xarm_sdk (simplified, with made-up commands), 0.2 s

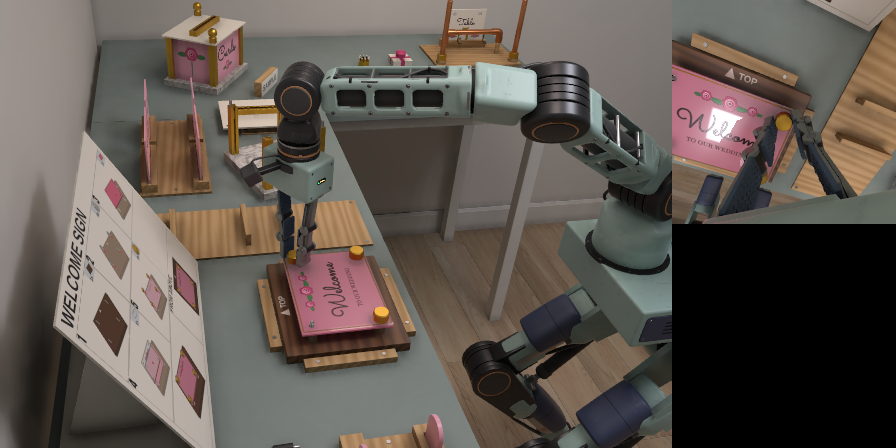R 649 -17 69, 0 -1 -100, 60 -80 1, 24. Base. Camera 823 893 761, -21 -80 -57, -97 21 6
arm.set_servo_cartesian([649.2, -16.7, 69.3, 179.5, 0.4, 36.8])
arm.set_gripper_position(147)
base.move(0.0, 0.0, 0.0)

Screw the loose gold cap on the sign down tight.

arm.set_servo_cartesian([647.3, -16.6, 71.3, 179.7, 0.8, 36.8])
arm.set_gripper_position(239)
base.move(0.1, -0.1, 0.0)
